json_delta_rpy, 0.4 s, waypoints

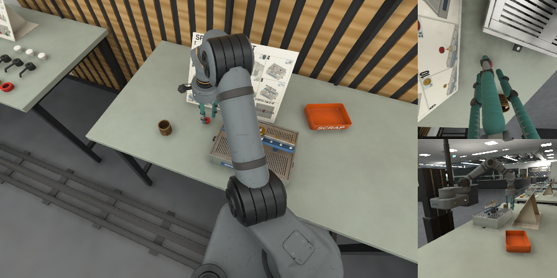R 484 386 868, 0 -1 -100, -50 -86 1, 46. Base. Camera 2 193 1579, 46 17 -87, 35 -94 0

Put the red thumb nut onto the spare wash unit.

{"arm": {"position": {"x": -2.0, "y": 1.0, "z": -31.0}, "rotation": {"roll": 0.4, "pitch": -0.4, "yaw": 0.0}}, "base": {"forward": 0.0, "left": 0.2, "turn_left": 0.0}}
